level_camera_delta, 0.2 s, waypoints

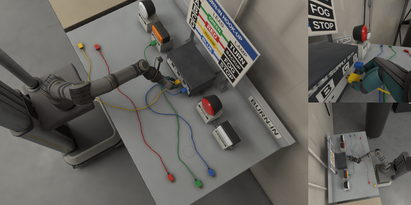R 109 1206 509, 62 72 32, 48 -1 -88, 8, tips 13 24 104, 14 53 105, 5 37 53. Base. Camera 1255, 0 95 32, 100 0 0

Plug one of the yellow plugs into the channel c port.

R503500504500500500492t504531486i505471485m500500500
